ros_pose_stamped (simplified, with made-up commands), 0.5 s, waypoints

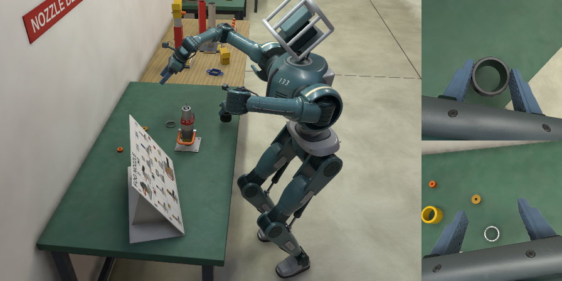R 531 -350 245, 62 -16 -77, -24 -97 1, 70. L 258 -233 75, 13 -63 -77, -98 -22 1, 49. Base. Camera 804 1318 1114, -23 -77 -59, -96 30 -1
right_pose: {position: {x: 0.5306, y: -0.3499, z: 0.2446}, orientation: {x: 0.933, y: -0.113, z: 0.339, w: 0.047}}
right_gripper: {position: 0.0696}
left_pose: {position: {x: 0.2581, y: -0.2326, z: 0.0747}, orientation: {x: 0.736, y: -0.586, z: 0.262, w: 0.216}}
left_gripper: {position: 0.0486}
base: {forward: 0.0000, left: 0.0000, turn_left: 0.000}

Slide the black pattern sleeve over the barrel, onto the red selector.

right_pose: {position: {x: 0.5264, y: -0.3281, z: 0.1555}, orientation: {x: 0.926, y: 0.167, z: 0.335, w: -0.058}}
right_gripper: {position: 0.0697}
left_pose: {position: {x: 0.3414, y: -0.1891, z: 0.2357}, orientation: {x: 0.746, y: -0.567, z: 0.276, w: 0.216}}
left_gripper: {position: 0.0386}
base: {forward: 0.0001, left: 0.0000, turn_left: 0.000}
